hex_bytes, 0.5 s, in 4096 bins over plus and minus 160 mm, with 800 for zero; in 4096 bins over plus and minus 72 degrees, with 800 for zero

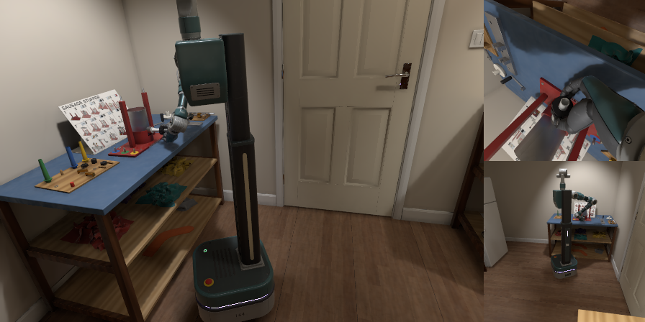R -472 509 1535, -77 -9 64, 10 96 25, 43, tips 14 17 124, 24 75 125, 7 76 125, -10 43 56, -22 42 51. Base. Camera 1349, -3 43 90, 100 7 0

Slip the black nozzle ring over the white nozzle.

7B87FB895800800800B3C800800800800800800800800800800800800800800800800800800
